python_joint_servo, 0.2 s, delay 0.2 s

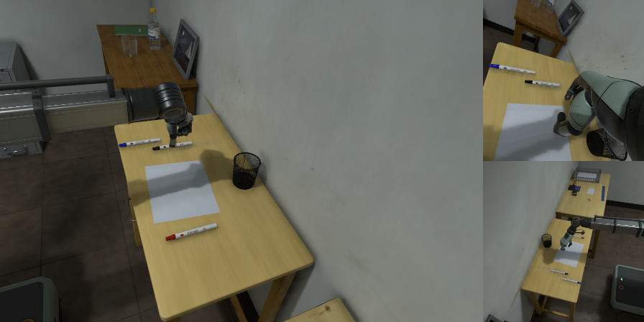R joints -4 88 139 139 31 -67 -59, 773 153 142, -1 0 -100, 55 83 -1, 18, tips 17 24 107, 17 69 108, 6 44 75, -10 40 66. Torso joints 606. Camera 564 -604 731, 40 66 -64, 90 -41 13
arm.servo_j([-0.078, 1.541, 0.139, 0.139, 0.538, -1.170, -1.025])
arm.gripper.move(0.018)
arm.move_thumb(0.017, 0.024, 0.107)
arm.move_index(0.017, 0.069, 0.108)
arm.move_middle(0.006, 0.044, 0.075)
arm.move_ring(-0.010, 0.040, 0.066)
torso.move(0.606)

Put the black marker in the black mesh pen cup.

arm.servo_j([-0.169, 1.475, 0.186, 0.187, 0.604, -1.203, -1.217])
arm.move_thumb(0.018, 0.024, 0.107)
arm.move_index(0.017, 0.070, 0.107)
arm.move_middle(0.006, 0.044, 0.074)
arm.move_ring(-0.010, 0.041, 0.066)
